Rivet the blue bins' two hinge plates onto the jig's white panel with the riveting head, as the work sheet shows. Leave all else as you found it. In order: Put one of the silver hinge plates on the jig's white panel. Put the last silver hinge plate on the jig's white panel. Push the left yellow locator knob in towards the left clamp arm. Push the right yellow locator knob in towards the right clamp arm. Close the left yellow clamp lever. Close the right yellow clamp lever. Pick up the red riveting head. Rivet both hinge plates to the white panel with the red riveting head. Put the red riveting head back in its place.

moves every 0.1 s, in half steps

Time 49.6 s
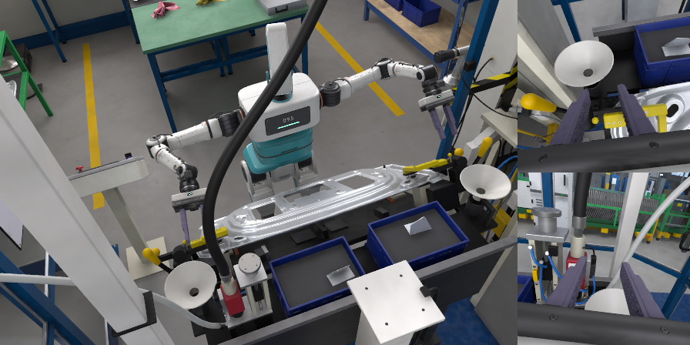C547 R423785442521517404402500478053e365791565 L658801560525565428405502469044e619791672

R596490459488494497504 L412494470504524504507
R596492459488494497500e543450435 L414494472504524504500
R596490459487494495505e549454434 L416494471502524502506
R596486461487494495500e553472434 L420494473502522502500
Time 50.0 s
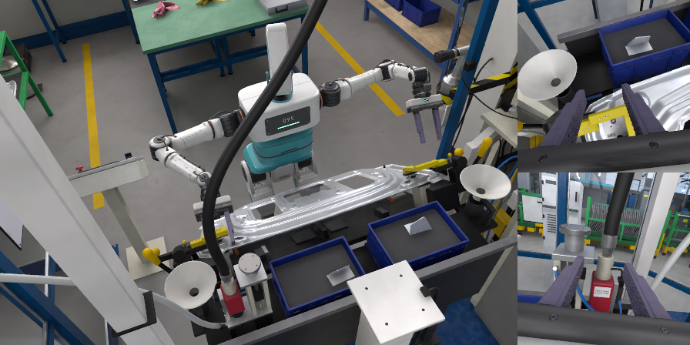C547 R445782433526507404403500474062e374781551 L639800554511567427401501486057e621791668

R590492464490496497500e557484435 L427496476504520504503
R571492472492496497500e545492453 L441498481504516504500
R548494480e533496468 L458498485502512502500
R523496491e518496484 L477496493
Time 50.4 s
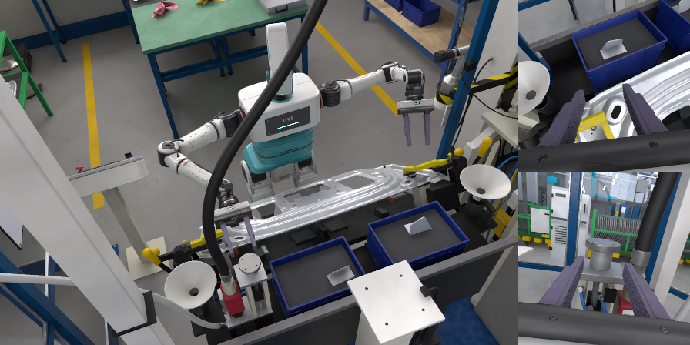C547 R461781426529501404404500471062e384779540 L626799549501569428400500498060e623791663

R508498497498500500505e506498495
hold
R498500500
hold
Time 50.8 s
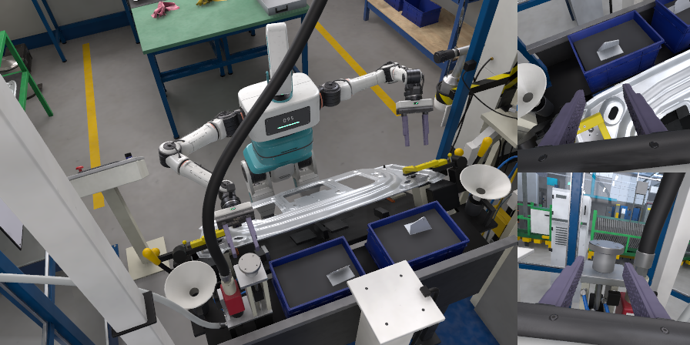C547 R462781426529500404404500471062e385778539 L625799549501569428400500499060e623791662

R500500500500500500505
R500500500500500500497
hold
hold
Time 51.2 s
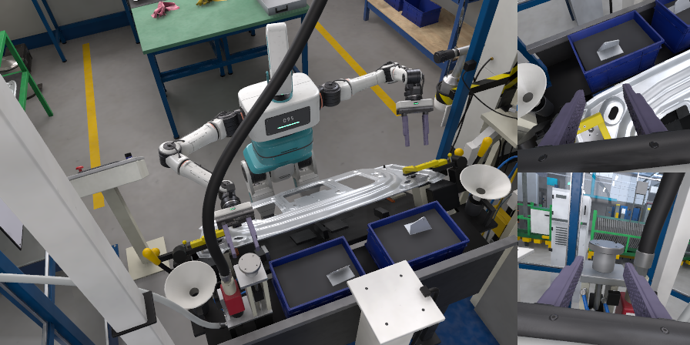C547 R462781426529500404404500471064e385778539 L626799549501569428400500499060e623791662

hold
R504500481
R510500461
R516502444
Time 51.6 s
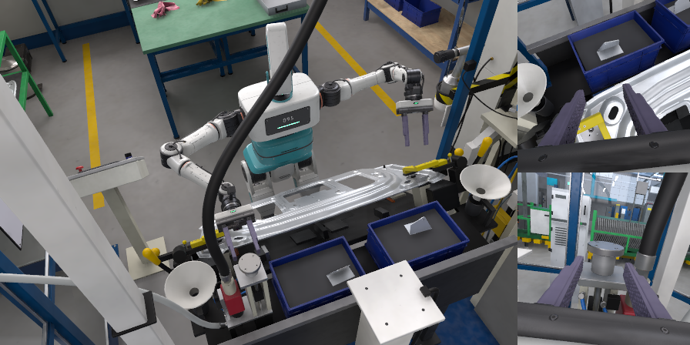C547 R463781422529500404404500471064e388778537 L626799549501569428400500499060e623791662

R519504435
R517502436e550494466
R516500442500502500503e549496470
R514500450e545498475
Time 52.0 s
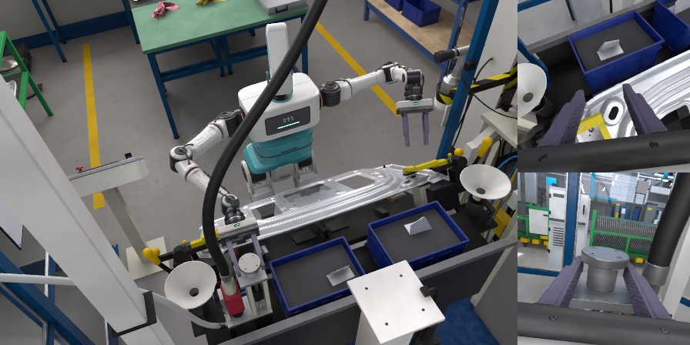C547 R466781408528500404404500472064e398778529 L626799549501569428400500499060e623791662

R513502458e540500479
R510500463e534500484
R509500469500500500495
R504500483
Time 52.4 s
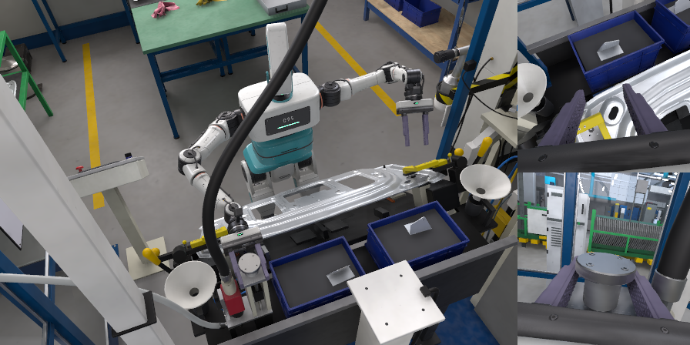C547 R469781399528500404404500472067e406778525 L626799549501569428400500499060e623791662

R502500496
R500500500500500500505
R500500500500500500490
R500500500500500500460
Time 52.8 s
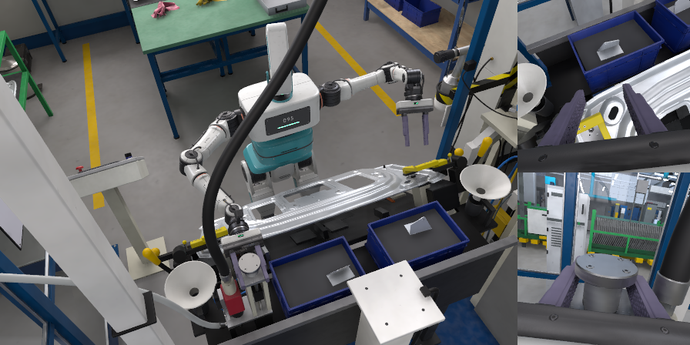C547 R469782399528500404404500472062e407778525 L626799549501569428400500499060e623791662

R498500500500500500460
R498500500500500500460
R500500500500500500460
R498500500500500500490
R498500500500500500490
R498500500500500500490
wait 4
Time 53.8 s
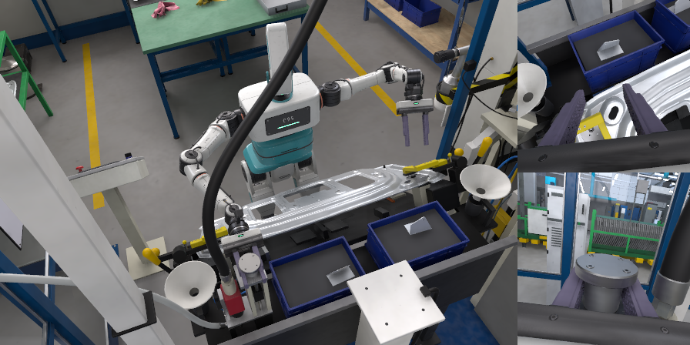C547 R469782399528500404404500472044e407778525 L626799549501569428400500499060e623791662

R492486497 L488498497500504500505
R485470496502500498500 L475498493500508498503
R477454495 L467496490502508498500
R475440497502500498500 L463494492502508500500
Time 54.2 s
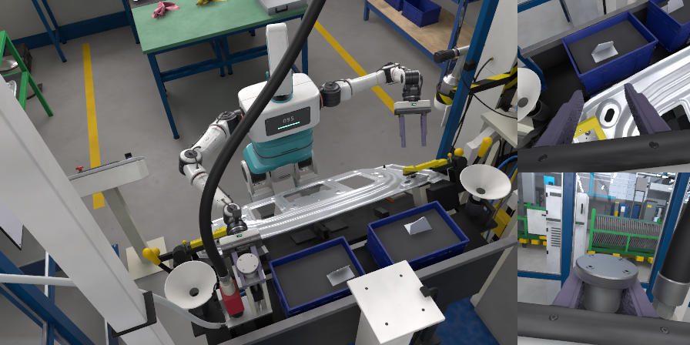C547 R467780398528501404404502472044e407777525 L621799547498570428400501503065e624791661

R478422499 L457494493502510500500
R480414502500500504500 L453492493500512498503
R485404510499498508500 L447490492500514498500
R488404517499498512500 L441490495502516500507
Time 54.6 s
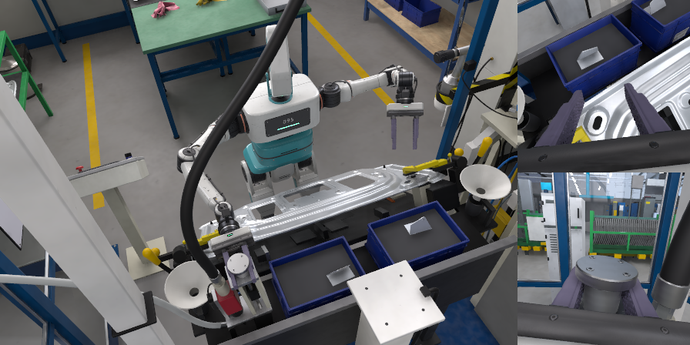C547 R462773395528501404405511472044e406773527 L611797543493571430401502512066e625790655

R488418519500498514500 L435490491502518500500
R488418519497498512500 L432490488502518498503
R486416522499498512500 L430490490502518498500
R487404526499498510500 L428490490502518500504e504488451
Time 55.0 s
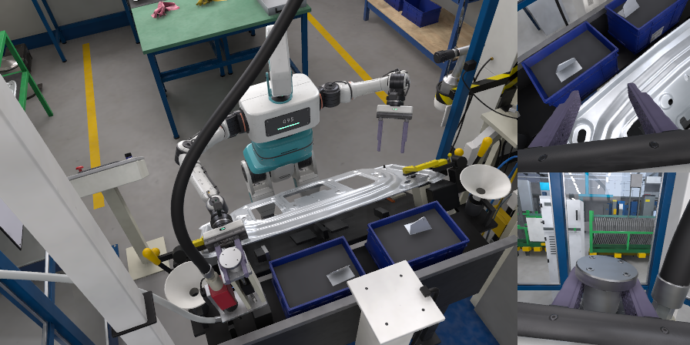C547 R457766395528503404405512473044e406766529 L595795539485573433403503525075e628789644

R488394534497498508500e518414536 L428490490502518500500
R501378544494494505500e519412540 L426488488500520498503
R518364554495490507500e523402546 L426488488502520498500
R536348566491486507500e518400552 L426486488502518498504
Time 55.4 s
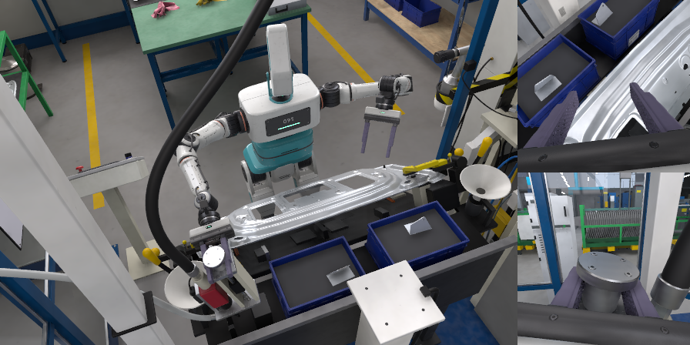C547 R445763394523508403404518479046e405760532 L580794534476575438408503539082e628786631

R554340584487484508500e504408556 L426486490502518500500
R489514513505506506500 L529498521496494502500
hold
hold
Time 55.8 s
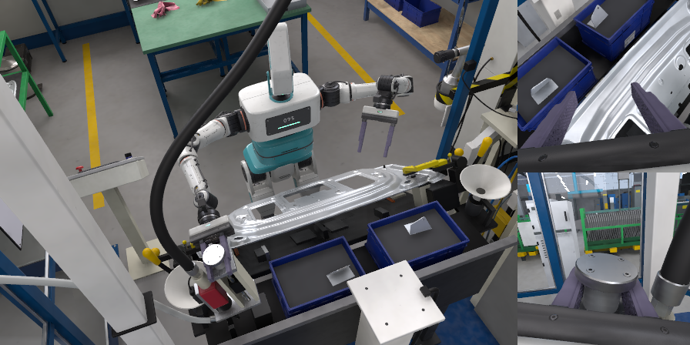C547 R446764394523506403405522479044e405764530 L579793535476574437408503539086e628786630

L492498501
L499494512500500498500
hold
R518462532
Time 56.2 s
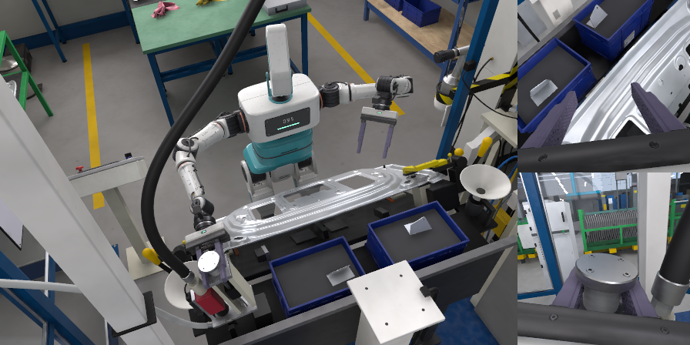C547 R443766392522505403405524479044e404766530 L578793534476575438408503540086e628786629

hold
R514464531
R512464531
R511468529
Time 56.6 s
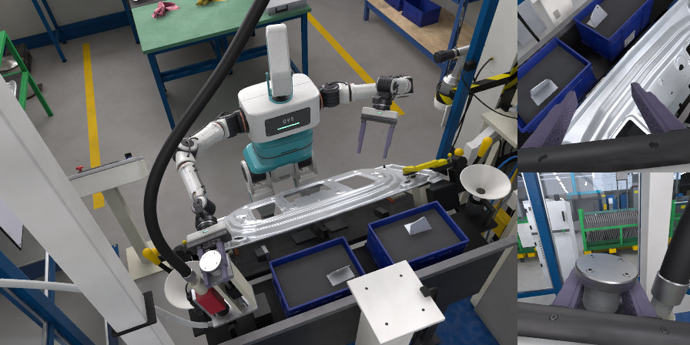C547 R444766392523505403405523479044e404766530 L578793534476575438408503540086e628786629

R511468527
R511468527
R511468527
R511470525
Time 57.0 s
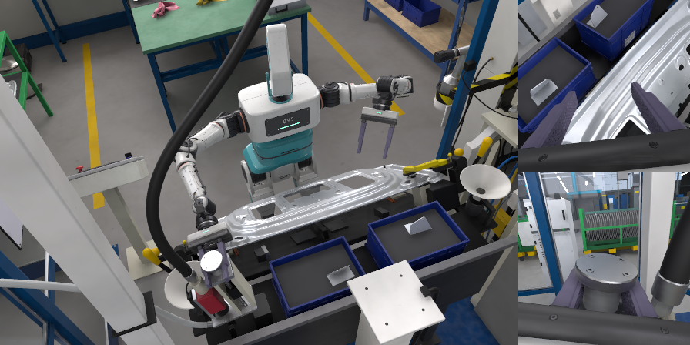C547 R444767393523505403405522479044e403767530 L578793534476575438408503540086e628786629

hold
R507468523
R505466524502498504500 L499496508498500500532
R509454529 L491496507498502500500
